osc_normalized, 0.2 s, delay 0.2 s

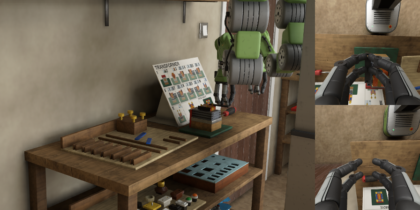R 332 -504 135, 0 0 -100, 0 100 0, 22, tips 18 -19 147, 18 19 147, -18 19 147, -18 -19 146. L 345 -197 126, -3 0 -100, 1 100 0, 1, tips 19 8 145, 18 -9 145, -18 -9 146, -18 11 146. Base. Camera -513 1476 536, 57 -79 -22, -81 -59 2

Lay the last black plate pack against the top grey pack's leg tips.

[0.000, 0.000, 0.000, 0.000, 0.000, 0.000, 0.64, 0.000, 0.000, 0.000, 0.000, 0.000, 0.000, 0.000, 0.000, 0.000, 0.000, 0.000, 0.000, -0.001, 0.005, -0.012, 0.014, 0.004, 0.000, 1.00, 0.000, 0.000, 0.000, 0.000, 0.000, 0.000, 0.000, 0.000, 0.000, 0.000, 0.000, 0.000, 0.000, 0.000, 0.000]
